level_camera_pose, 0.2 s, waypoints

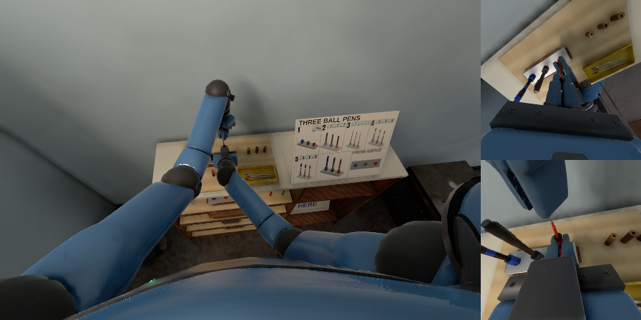R -72 774 532, -11 50 86, 99 0 12, 10. L -71 671 530, 0 100 0, 81 0 -58, 8. Base. Camera 859, 0 85 52, 100 0 0
R482693383489550586599500512010 L482668382500600500581500442008 B500500500

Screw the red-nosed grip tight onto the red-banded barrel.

R482693383490550586599500512000 L482671383500600500582500442000
